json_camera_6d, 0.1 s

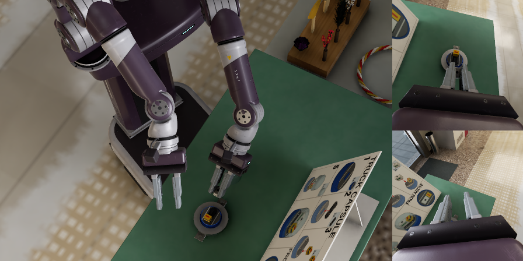R -62 164 1456, 8 98 19, -100 7 7, 32. L 55 154 1652, -33 87 36, -84 -44 32, 15. Camera 1614, -8 -47 -88
{"right": {"position": [-0.062, 0.164, 1.456], "rotation": [-0.053, 0.190, -0.980, -0.995, 0.072, 0.068], "gripper": 0.032}, "left": {"position": [0.055, 0.154, 1.652], "rotation": [-0.434, 0.196, -0.879, -0.839, -0.444, 0.315], "gripper": 0.015}}

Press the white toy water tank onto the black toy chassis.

{"right": {"position": [-0.062, 0.164, 1.456], "rotation": [-0.053, 0.190, -0.980, -0.995, 0.072, 0.068], "gripper": 0.032}, "left": {"position": [0.053, 0.161, 1.651], "rotation": [-0.431, 0.198, -0.880, -0.841, -0.441, 0.313], "gripper": 0.000}}
